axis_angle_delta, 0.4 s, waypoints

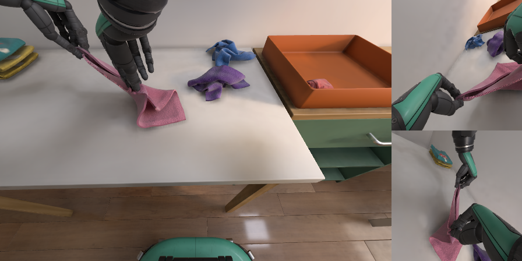R 488 124 922, 7 5 -100, 78 62 8, 0, tips 15 40 125, 22 51 126, 5 52 126, -12 51 120, -28 50 109. L 598 276 934, 9 -6 -99, -85 52 -10, 0, tips 17 -38 125, 21 -53 126, 8 -53 127, -13 -48 122, -27 -49 109. Base. Head 0 32. Camera 245 0 1088, 60 0 -80, 0 -100 0

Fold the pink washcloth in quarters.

right position: 1.3 -1.5 4.3; rotation: 0.55 -0.78 -0.29 3.4; thumb: 0.5 3.6 -1.9; index: -0.4 -2.2 -1.1; middle: 0.0 -1.2 -0.6; ring: 0.0 0.0 0.0; little: 0.0 0.0 0.0
left position: -1.4 0.1 3.7; rotation: -0.54 -0.84 0.02 3.3; thumb: 0.3 -3.6 -1.9; index: -0.2 2.3 -1.1; middle: -0.3 1.2 -0.7; ring: 0.0 0.0 0.0; little: 0.0 -0.1 0.0
base: 0.0 0.0 0.0
